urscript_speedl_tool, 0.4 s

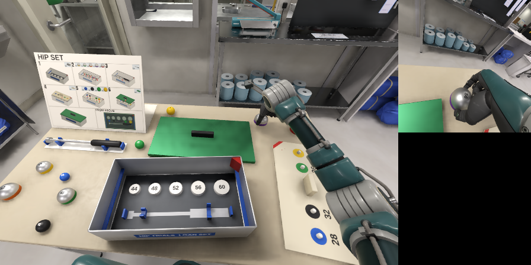R 262 484 517, -12 99 9, 63 0 78, 32, tips 15 14 124, 15 78 125, 6 44 66, -10 41 58, -21 40 53. Base. Camera 536, 0 74 67, 100 0 0

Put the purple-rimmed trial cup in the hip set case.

speedl(in_tool([0.000, 0.000, -0.007, 0.00, 0.00, 0.00]), a=5)
rq_move(210)
set_thumb([0.000, 0.000, 0.000])
set_index([0.000, 0.000, 0.000])
set_middle([0.000, 0.003, -0.005])
set_ring([-0.002, 0.004, -0.005])
set_little([-0.001, 0.003, -0.005])
set_base([0.000, 0.000, 0.000])
